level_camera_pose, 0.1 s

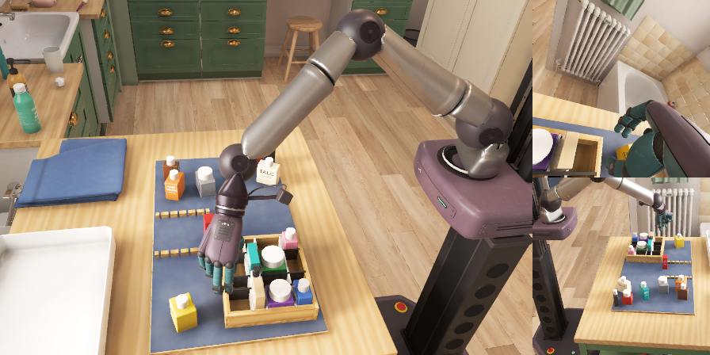R -34 732 582, 1 100 -1, -23 -1 -97, 36, tips 15 21 124, 24 72 125, 6 72 125, -10 40 66, -21 39 60. Base. Camera 872, 4 63 78, 100 -6 0
R492683395501600499477499403036t500500500i500500500m500500500r500500500l500500500 B500500500

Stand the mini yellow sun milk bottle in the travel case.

R475685392500600500480500402029t501508498i500496500m500497499r500500499l501500499
